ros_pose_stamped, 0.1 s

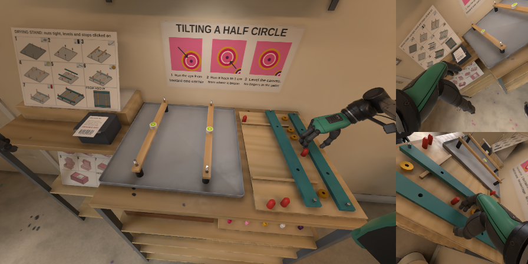R 418 -572 34, 0 0 -100, 32 95 0, 51, tips 15 14 124, 24 80 126, 7 80 125, -10 40 66, -21 39 60. L 398 323 218, 0 -1 -100, -93 37 0, 96, tips 15 12 123, 21 -106 124, 4 -106 125, -13 -107 122, -28 -104 102. Base. Head -15 38. Camera 122 -23 490, 70 -20 -68, -26 -97 2
right_pose: {position: {x: 0.4183, y: -0.5724, z: 0.0341}, orientation: {x: 0.163, y: 0.987, z: 0.000, w: 0.003}}
right_gripper: {position: 0.0509}
right_thumb: {thumb_x: 0.0149, thumb_y: 0.0140, thumb_z: 0.1243}
right_index: {index_x: 0.0236, index_y: 0.0797, index_z: 0.1257}
right_middle: {middle_x: 0.0068, middle_y: 0.0801, middle_z: 0.1250}
right_ring: {ring_x: -0.0100, ring_y: 0.0399, ring_z: 0.0661}
right_little: {little_x: -0.0215, little_y: 0.0390, little_z: 0.0597}
left_pose: {position: {x: 0.3982, y: 0.3225, z: 0.2177}, orientation: {x: 0.562, y: -0.827, z: 0.003, w: 0.004}}
left_gripper: {position: 0.0960}
left_thumb: {thumb_x: 0.0150, thumb_y: 0.0120, thumb_z: 0.1231}
left_index: {index_x: 0.0211, index_y: -0.1057, index_z: 0.1242}
left_middle: {middle_x: 0.0040, middle_y: -0.1062, middle_z: 0.1253}
left_ring: {ring_x: -0.0125, ring_y: -0.1069, ring_z: 0.1215}
left_little: {little_x: -0.0281, little_y: -0.1044, little_z: 0.1022}
base: {forward: 0.0000, left: 0.0000, turn_left: 0.000}
head: {pan: -0.263, tilt: 0.663}

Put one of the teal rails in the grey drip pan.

right_pose: {position: {x: 0.4183, y: -0.5731, z: 0.0248}, orientation: {x: 0.163, y: 0.987, z: -0.001, w: 0.003}}
right_gripper: {position: 0.0510}
right_middle: {middle_x: 0.0068, middle_y: 0.0802, middle_z: 0.1249}
right_ring: {ring_x: -0.0101, ring_y: 0.0400, ring_z: 0.0658}
right_little: {little_x: -0.0210, little_y: 0.0391, little_z: 0.0594}
left_pose: {position: {x: 0.3980, y: 0.3228, z: 0.2177}, orientation: {x: 0.562, y: -0.827, z: 0.003, w: 0.004}}
head: {pan: -0.265, tilt: 0.662}
